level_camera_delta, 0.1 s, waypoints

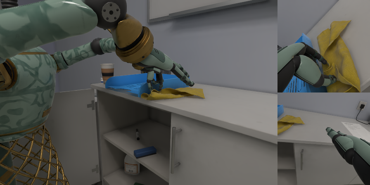R 30 75 384, -10 84 54, 97 -3 24, 24, tips 47 87 63, 23 120 81, 4 127 88. L 69 141 700, 13 99 2, -76 11 -64, 20, tips 13 -17 105, 13 -62 105, 5 -36 62. Camera 508, 0 22 98, 100 1 0

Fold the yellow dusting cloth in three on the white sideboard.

R499501500500500500501t500500500i500500501m500503496 L499499502503500503499t500500500i500500500m500500501
